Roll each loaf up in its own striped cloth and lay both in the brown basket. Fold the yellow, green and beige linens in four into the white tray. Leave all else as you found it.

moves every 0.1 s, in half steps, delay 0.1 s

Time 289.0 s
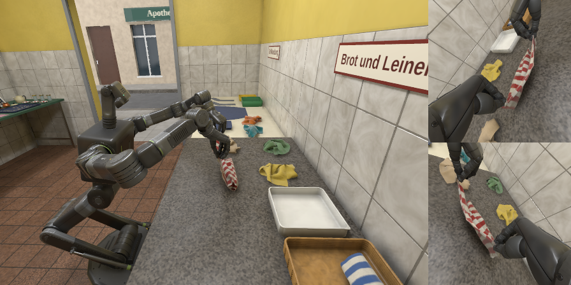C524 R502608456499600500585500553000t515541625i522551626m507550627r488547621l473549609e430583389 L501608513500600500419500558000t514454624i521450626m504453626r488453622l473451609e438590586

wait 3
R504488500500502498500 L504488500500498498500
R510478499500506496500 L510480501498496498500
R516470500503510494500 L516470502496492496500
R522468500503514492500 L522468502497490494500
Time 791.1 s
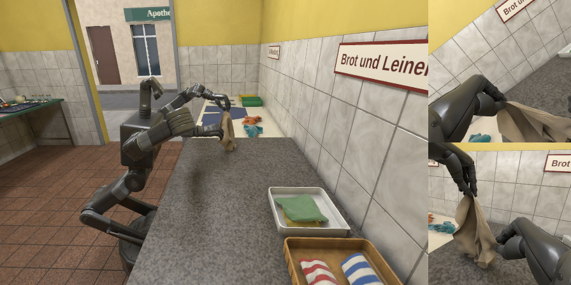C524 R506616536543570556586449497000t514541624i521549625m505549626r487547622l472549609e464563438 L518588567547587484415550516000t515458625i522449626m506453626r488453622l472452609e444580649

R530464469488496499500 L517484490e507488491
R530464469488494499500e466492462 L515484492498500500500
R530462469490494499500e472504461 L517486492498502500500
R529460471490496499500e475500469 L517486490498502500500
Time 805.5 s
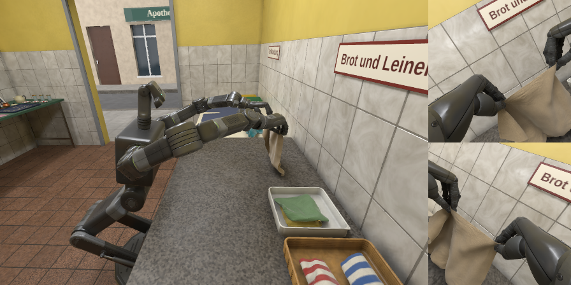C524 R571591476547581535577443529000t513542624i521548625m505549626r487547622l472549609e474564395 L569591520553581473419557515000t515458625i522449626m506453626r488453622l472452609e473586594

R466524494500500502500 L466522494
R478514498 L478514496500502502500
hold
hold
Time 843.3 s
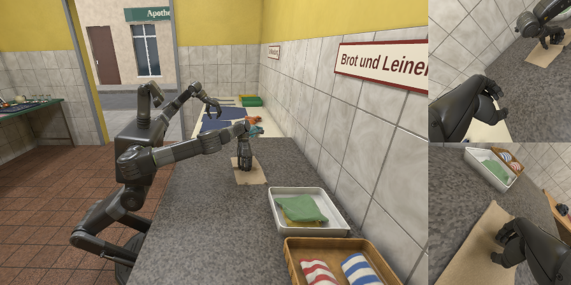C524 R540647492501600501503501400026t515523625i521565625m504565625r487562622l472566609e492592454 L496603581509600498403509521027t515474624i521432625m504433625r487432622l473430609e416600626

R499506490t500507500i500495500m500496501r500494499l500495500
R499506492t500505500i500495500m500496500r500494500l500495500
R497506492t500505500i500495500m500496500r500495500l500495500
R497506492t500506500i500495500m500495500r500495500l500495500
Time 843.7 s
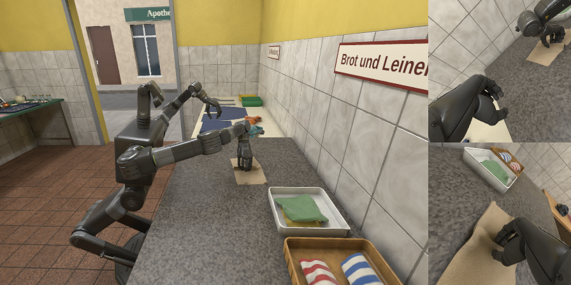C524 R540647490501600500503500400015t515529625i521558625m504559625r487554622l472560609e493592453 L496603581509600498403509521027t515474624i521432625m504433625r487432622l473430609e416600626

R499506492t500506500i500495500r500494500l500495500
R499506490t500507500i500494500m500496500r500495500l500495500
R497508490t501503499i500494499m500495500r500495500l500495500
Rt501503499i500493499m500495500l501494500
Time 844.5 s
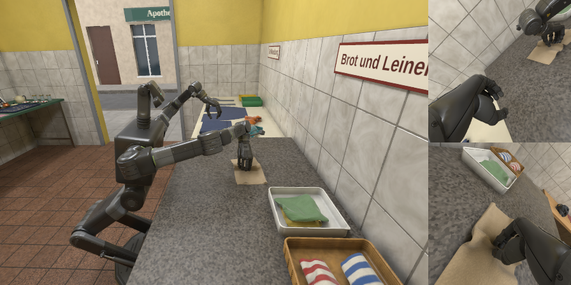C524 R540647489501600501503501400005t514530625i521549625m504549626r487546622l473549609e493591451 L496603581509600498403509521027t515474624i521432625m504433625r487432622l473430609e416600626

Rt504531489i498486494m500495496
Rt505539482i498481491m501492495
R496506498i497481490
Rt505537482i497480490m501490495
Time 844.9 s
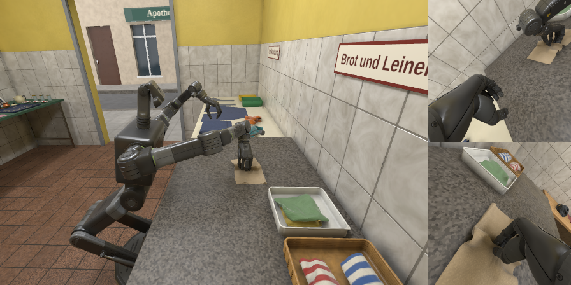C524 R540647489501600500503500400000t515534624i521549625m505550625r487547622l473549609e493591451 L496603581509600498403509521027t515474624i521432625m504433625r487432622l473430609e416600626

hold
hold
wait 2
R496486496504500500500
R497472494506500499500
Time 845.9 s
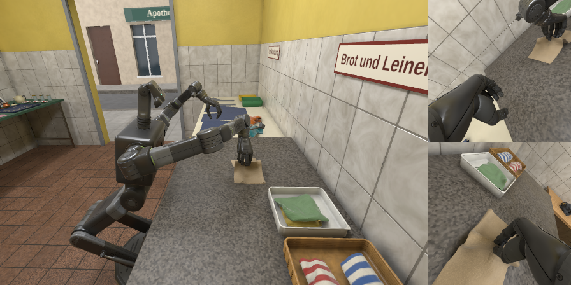C524 R540635487503600509505509400000t515535624i521550626m505550625r487547622l473549609e493584443 L496603581509600498403509521027t515474624i521432625m504433625r487432622l473430609e416600626

R494432481506494499500e484442478
R494432479506494499500e476434481
R493432473506494499500e472432479
R491440469506492499500e471438473
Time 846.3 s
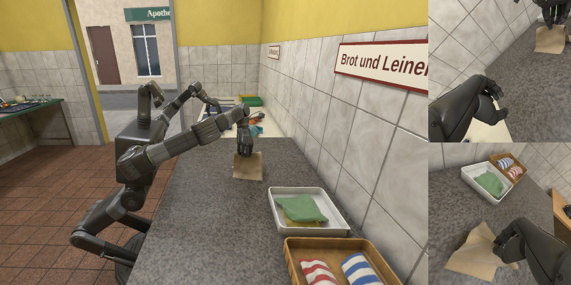C524 R539621483504599514509513401000t515535624i521550626m505550625r487547622l473549609e488570438 L496603581509600498403509521027t515474624i521432625m504433625r487432622l473430609e416600626

R492446465502484496500e469442466
R490460463499480494500e474458459
R490464459499478494500
R493466453499476494500
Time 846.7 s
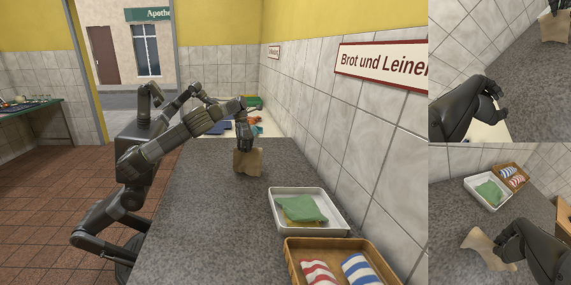C524 R537611475506599515523513404000t515535624i521550626m505550625r487547622l473549609e483560429 L496603581509600498403509521027t515474624i521432625m504433625r487432622l473430609e416600626

R493472451497476494500
R493478453497478494500e486494444
R493486455494478495500
R495490457494478495500
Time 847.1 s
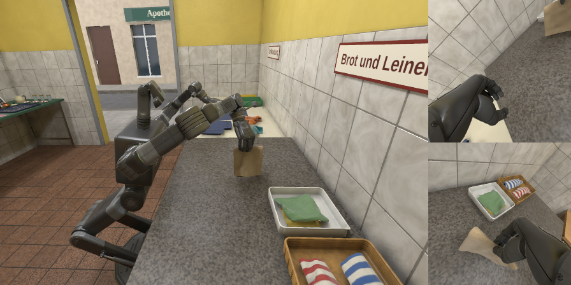C524 R536607466507599513539509409000t515535624i521550626m505550625r487547622l473549609e479558416 L496603581509600498403509521027t515474624i521432625m504433625r487432622l473430609e416600626

R494492461492478497500
R494496463492478497500
R496496463492478499500
R496496463490478497500
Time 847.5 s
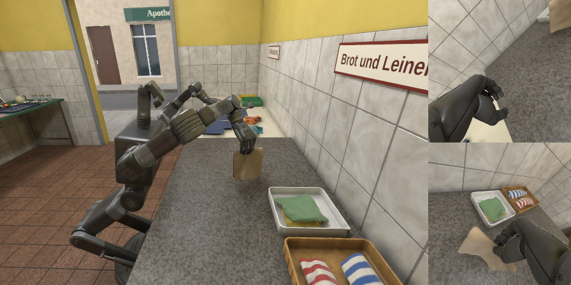C524 R536606458507599509554504416000t515535624i521550626m505550625r487547622l473549609e476558407 L496603581509600498403509521027t515474624i521432625m504433625r487432622l473430609e416600626

R496496465490478497500
R496496467492478499500
R496496467492478499500
R498496466490478497500
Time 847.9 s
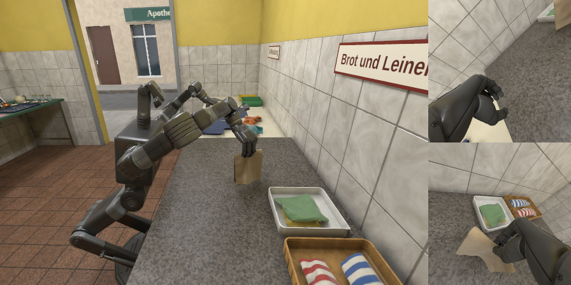C524 R535605451508600504567497426000t515535624i521550626m505550625r487547622l473549609e473558400 L496603581509600498403509521027t515474624i521432625m504433625r487432622l473430609e416600626

R498498466490478497500
R496498465490478497500
R496498465492478497500
R496496465492480497500
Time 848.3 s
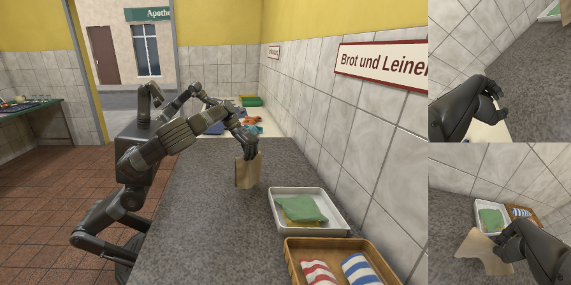C524 R535605443510599498578491438000t515535624i521551626m505550625r487547622l473549609e469560392 L496603581509600498403509521027t515474624i521432625m504433625r487432622l473430609e416600626

R496498463492478499500
R496498461490478499500
R494498459492478497500
R494498459496478498500
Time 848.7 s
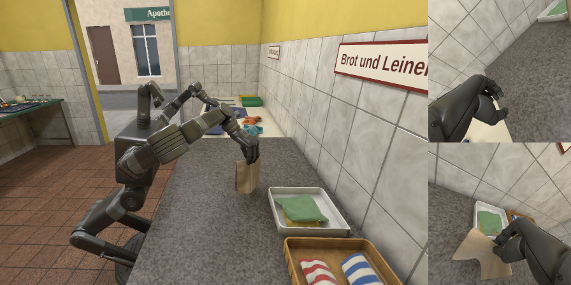C524 R535605436512599494587487452000t516535624i521551626m505550625r487547622l473549609e464563383 L496603581509600498403509521027t515474624i521432625m504433625r487432622l473430609e416600626

R495498455498476498500
R497498453500476500500e463524452
R497500451500476500500
R497502451500476500500
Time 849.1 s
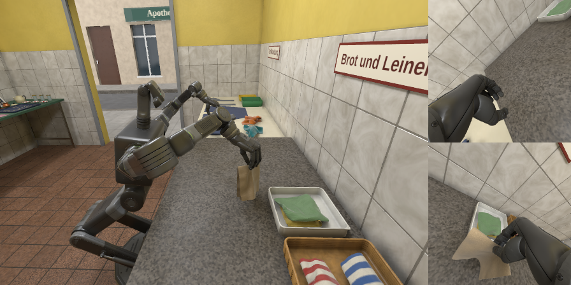C524 R535605426513599495594486468000t516536624i521551626m505550625r487547622l473549609e457568373 L496603581509600498403509521027t515474624i521432625m504433625r487432622l473430609e416600626

R495502451500476500500
R495500451500478500500
R497500453500478500500
R499500458500480500500
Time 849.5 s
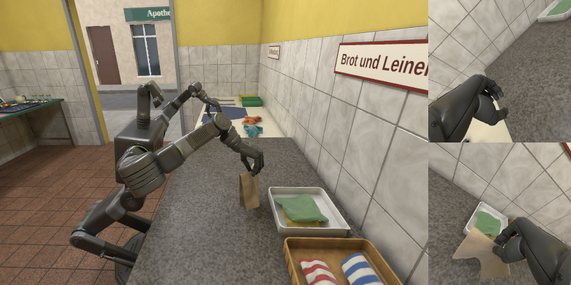C524 R534606416514599497598486485000t516536624i521551626m505550625r487547622l473549609e450576364 L496603581509600498403509521027t515474624i521432625m504433625r487432622l473430609e416600626

R498502466500484500500
R499500476500490498500
R499498488
R498498496500498500500
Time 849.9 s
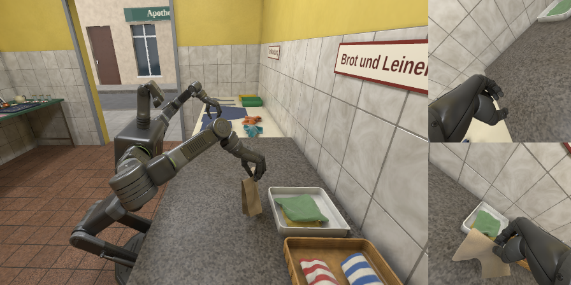C524 R534606411515599498599485493000t516536624i521551626m505550625r487547622l473549609e446580361 L496603581509600498403509521027t515474624i521432625m504433625r487432622l473430609e416600626

hold
hold
hold
hold
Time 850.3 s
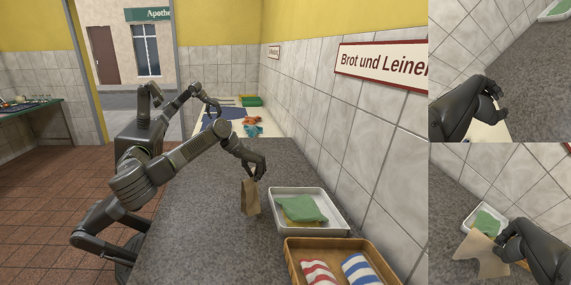C524 R534606411514599498599486494000t516536624i521551626m505550625r487547622l473549609e446580361 L496603581509600498403509521027t515474624i521432625m504433625r487432622l473430609e416600626

hold
hold
hold
hold
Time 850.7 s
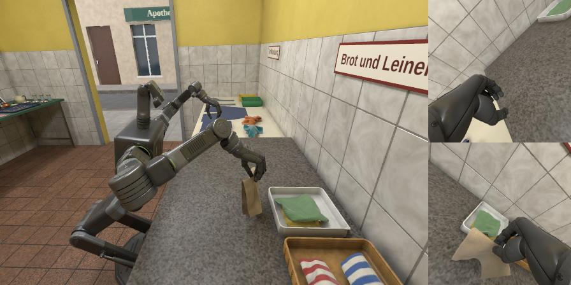C524 R534606411514599498599486493000t516536624i521551626m505550625r487547622l473549609e446580361 L496603581509600498403509521027t515474624i521432625m504433625r487432622l473430609e416600626

hold
hold
hold
hold
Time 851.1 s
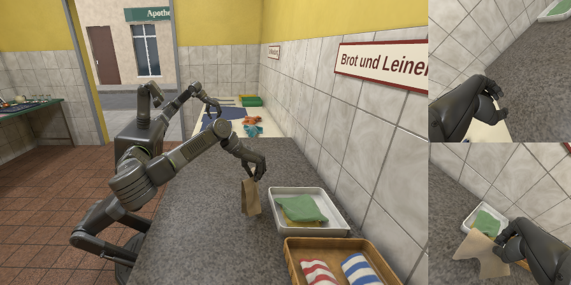C524 R534606411514599498599486493000t516536624i521551626m505550625r487547622l473549609e446580361 L496603581509600498403509521027t515474624i521432625m504433625r487432622l473430609e416600626

hold
hold
hold
hold
hold
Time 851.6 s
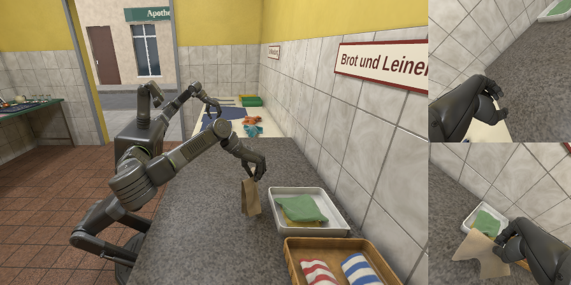C524 R534606411514599498599486493000t516536624i521551626m505550625r487547622l473549609e446580361 L496603581509600498403509521027t515474624i521432625m504433625r487432622l473430609e416600626

hold
hold
B500499500
B500494500
B500484500
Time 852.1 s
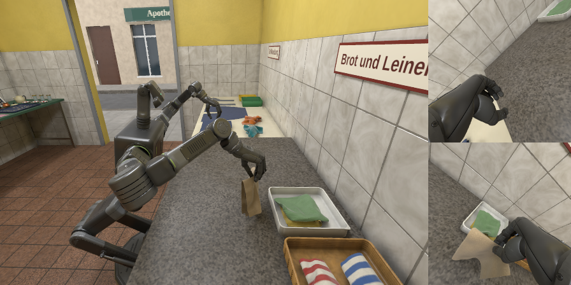C524 R534606410514599498599486494000t516536624i521551626m505550625r487547622l473549609e446580360 L496603580509600498403509521027t515474624i521432625m504433625r487432622l473430609e416600625

B500473500
R499502488502500500500 B500462500
R499502490 B501454500
B501447501
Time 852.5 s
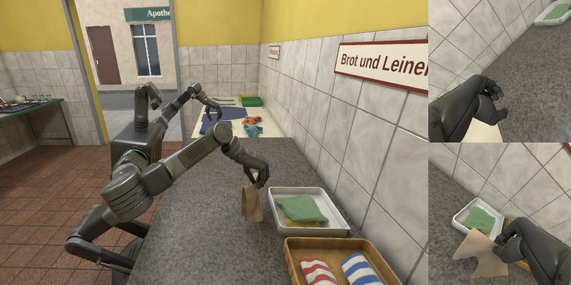C524 R535606394514599499599486493000t516536624i521551626m505550625r487547622l473549609e446581344 L497603564509600498403509521027t515474624i521432625m504433625r487432622l473430609e417600609

B500441501
R498496502 B500437500
B500435500
B500436500
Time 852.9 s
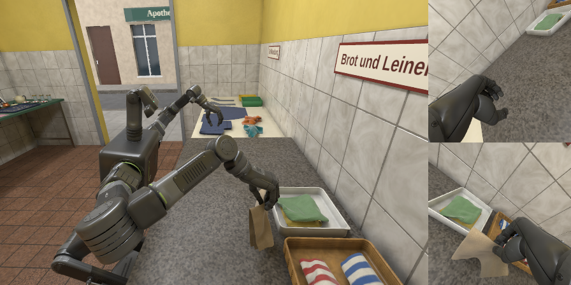C524 R536606367514599499599486494000t516536624i521551626m505550625r487547622l473549609e448580317 L498603537509600498403509520027t515474624i521432625m504433625r487432622l473430609e417600582

B501437501
B501440500
B500446500
B500453500
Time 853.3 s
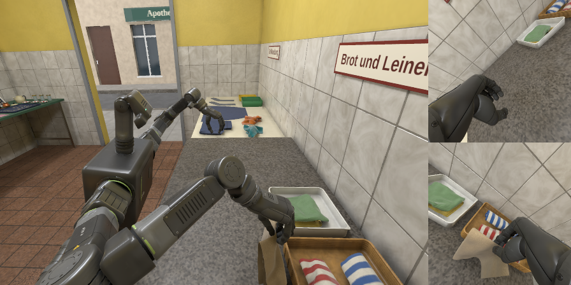C524 R538607340514599499599486494000t516536624i521551626m505550625r487547622l473549609e449580291 L499603510509600498403509520027t515474624i521432625m504433625r487432622l473430609e418600556

B500461501
B500470500
B500481500
B501491500
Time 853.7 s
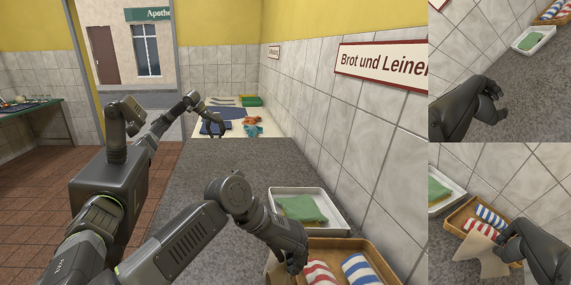C524 R538607327514599499599486494000t516536624i521551626m505550625r487547622l473549609e450580278 L499603497509600499403509520027t515474624i521432625m504433625r487432622l473430609e418600542

hold
hold
hold
L496496496500500500500
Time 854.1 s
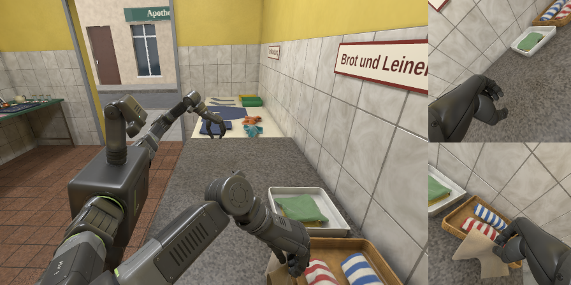C524 R538606328514599499599486494000t516536624i521551626m505550625r487547622l473549609e450580277 L500603497509600498402509520027t515474624i521432625m504433625r487432622l473430609e419600542

hold
hold
hold
hold
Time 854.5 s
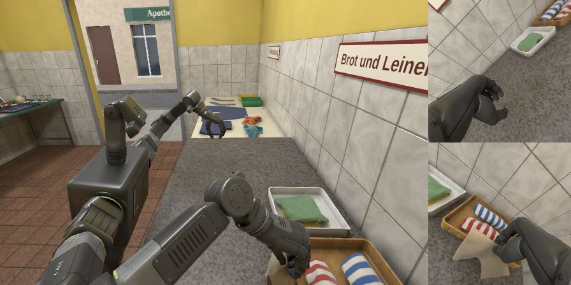C524 R538606327514599499599486494000t516536624i521551626m505550625r487547622l473549609e450580277 L499603497509600498402509520027t515474624i521432625m504433625r487432622l473430609e419600542

hold
hold
L508498483t500503500i500496500m500496500r500496500l500496500
L520498462500498500500
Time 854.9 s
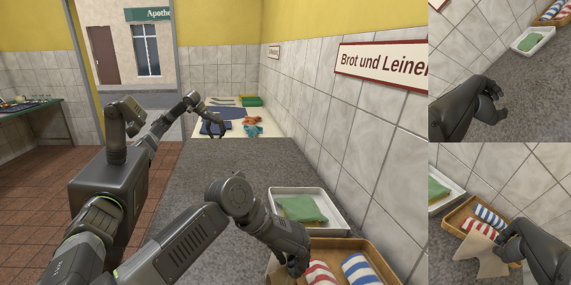C524 R538606327514599499599486494000t516536624i521551626m505550625r487547622l473549609e450580277 L500603496509600498402509520028t515475624i521432625m504432625r487431622l473429609e420600541

L535500441500496500500t500503500i500497500
L542500430500494500500
L544502426500494500500
L545502424500494500500
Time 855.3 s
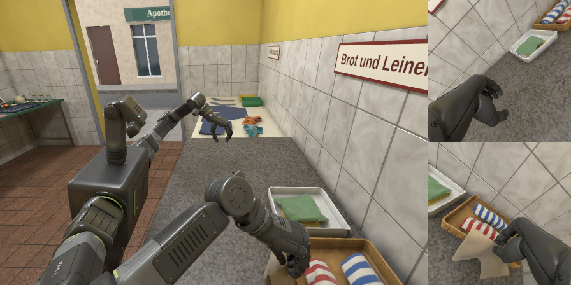C524 R538606327514599499599486494000t516536624i521551626m505550625r487547622l473549609e450580277 L509603482509600498402509517034t515477624i521429625m504429625r487428622l473426609e433594539

L547502425500494500500e572464472
L547504425
L544502426500496498500
L542504426500494500500
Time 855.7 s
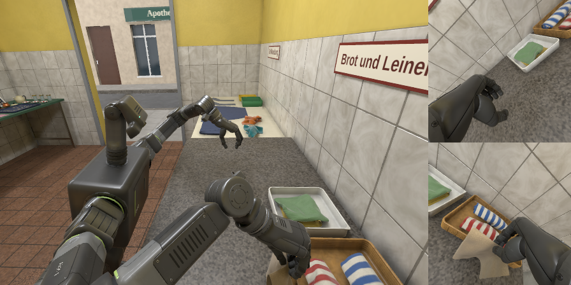C524 R538606327514599499599486494000t516536624i521551626m505550625r487547622l473549609e450581277 L519604466508600499401508513034t515478624i521429625m504429625r487428622l473426609e449586531

L544506426500494500500
L546506427500494500500
L544506426500494500500
L542508426500492500500e561476436
